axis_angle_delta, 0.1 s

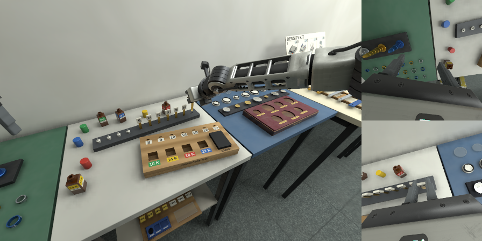R 654 -73 922, 65 28 -70, 39 -92 1, 19. L 402 438 1002, 0 0 -100, 0 -100 0, 85. Base. Camera 126 -3 1241, 78 -3 -63, -4 -100 0

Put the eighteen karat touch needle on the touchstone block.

right position: -4.4 0.1 0.5; rotation: 0.00 0.09 -1.00 3.3; gripper: 1.5
left position: 0.0 0.0 0.0
base: 0.0 0.0 0.0
